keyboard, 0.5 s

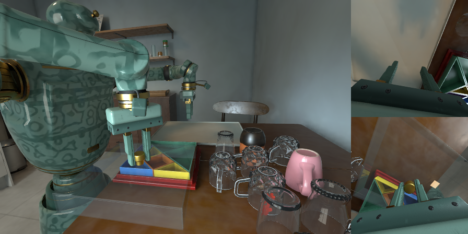R -93 184 358, -1 100 0, -84 -1 -55, 27. L 61 193 797, 0 100 0, -21 0 -98, 60. Base. Camera 310, -1 25 97, 100 5 0

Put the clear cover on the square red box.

R> d22 w110 e1 x27
